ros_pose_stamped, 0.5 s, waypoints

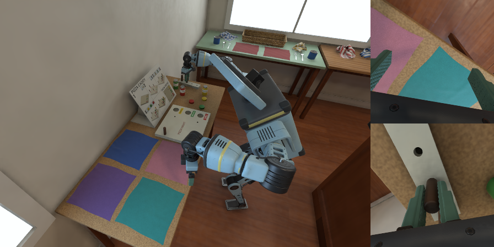R 452 -661 852, -1 0 -100, 61 79 -1, 17. L 483 353 973, 0 0 -100, 0 100 0, 110. Base. Camera 546 836 1749, -5 -72 -69, -100 4 3
right_pose: {position: {x: 0.4522, y: -0.6605, z: 0.8517}, orientation: {x: -0.323, y: -0.946, z: 0.003, w: 0.003}}
right_gripper: {position: 0.0172}
left_pose: {position: {x: 0.4834, y: 0.3527, z: 0.9727}, orientation: {x: 0.000, y: 1.000, z: 0.000, w: 0.000}}
left_gripper: {position: 0.1100}
base: {forward: 0.0000, left: 0.0000, turn_left: 0.000}

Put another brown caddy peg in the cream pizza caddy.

right_pose: {position: {x: 0.4517, y: -0.6606, z: 0.8652}, orientation: {x: -0.323, y: -0.946, z: 0.003, w: 0.003}}
right_gripper: {position: 0.0000}
left_pose: {position: {x: 0.4827, y: 0.3519, z: 0.9735}, orientation: {x: 0.000, y: 1.000, z: 0.001, w: 0.001}}
base: {forward: -0.0003, left: -0.0004, turn_left: 0.000}
